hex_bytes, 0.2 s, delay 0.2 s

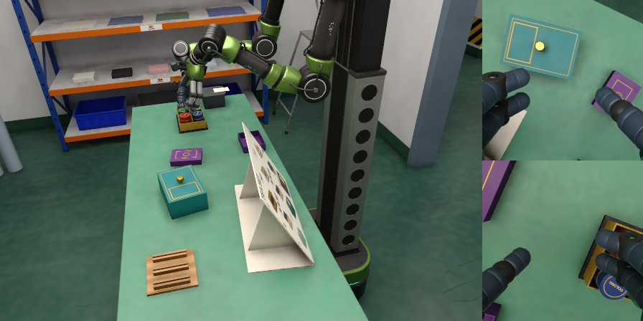R -265 707 1526, -17 98 -6, -61 -5 79, 56, tips 0 -37 145, 12 36 146, -12 36 146. L -208 532 1186, -32 93 -19, -51 0 86, 57, tips 0 38 146, 12 -36 146, -12 -36 146. Base. Camera 867, -2 54 84, 100 5 0

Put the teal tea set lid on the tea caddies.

8008078048008008008E48008008008008008008008008008018058018008008008CE8008008008008008008008008008547E8916
